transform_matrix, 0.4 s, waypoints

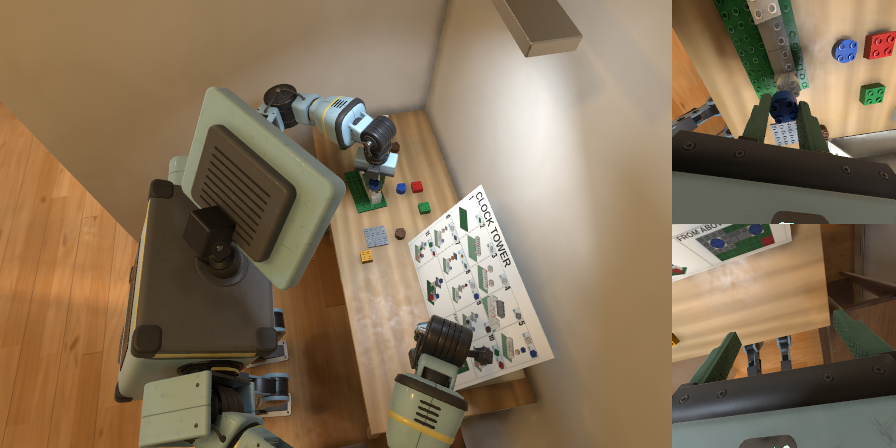R 500 -210 204, 0 0 -100, 0 -100 0, 110. L 490 334 106, 0 -1 -100, 93 -38 1, 30. Base. Camera 315 -363 1116, 4 49 -87, 99 -13 -3
right matrix: 1.000 0.001 0.000 0.500 0.001 -1.000 0.003 -0.210 0.000 -0.003 -1.000 0.204; gripper: 0.110
left matrix: 0.378 0.926 0.004 0.490 0.926 -0.378 -0.005 0.334 -0.004 0.006 -1.000 0.106; gripper: 0.030
base: 0.000 0.000 0.000

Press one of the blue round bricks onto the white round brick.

right matrix: 1.000 0.001 0.000 0.500 0.001 -1.000 0.004 -0.210 0.000 -0.004 -1.000 0.204
left matrix: 0.368 0.930 0.009 0.497 0.930 -0.368 -0.002 0.340 0.001 0.009 -1.000 0.094; gripper: 0.001
